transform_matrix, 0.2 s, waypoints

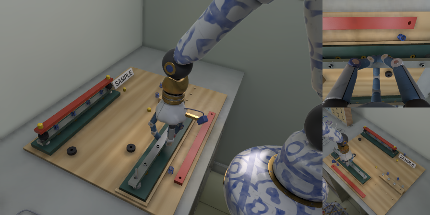R 419 17 63, 0 3 -100, 50 87 3, 11, tips 0 -5 145, 5 3 145, -26 15 146. Base. Camera 246 485 564, 32 -73 -61, -89 -44 6
matrix: -0.867 0.497 0.000 0.419 0.497 0.867 0.030 0.017 0.015 0.027 -1.000 0.063; gripper: 0.011; thumb: 0.000 -0.005 0.145; index: 0.005 0.003 0.145; middle: -0.026 0.015 0.146
base: 0.000 0.000 0.000

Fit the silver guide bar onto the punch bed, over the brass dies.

matrix: -0.867 0.498 0.001 0.419 0.497 0.867 0.025 0.018 0.011 0.022 -1.000 0.058; gripper: 0.029; thumb: 0.000 0.022 0.123; index: -0.028 -0.017 0.111; middle: 0.012 -0.007 0.120
